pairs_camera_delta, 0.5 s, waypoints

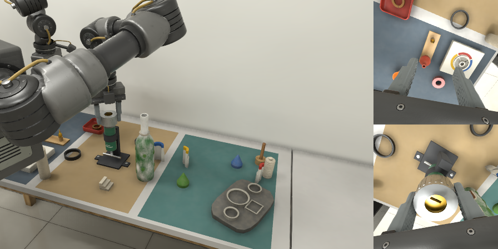R -263 -19 1043, -5 86 51, 90 -17 39, 56. L -473 -139 1088, -5 86 51, -16 50 -85, 55. Base. Camera 710, 5 -86 -51

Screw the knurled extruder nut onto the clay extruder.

R: position x=+0 y=+0 z=+0 rotation rx=-0.5 ry=+20.7 rz=+12.0 grip=-10 | L: position x=+0 y=+0 z=+0
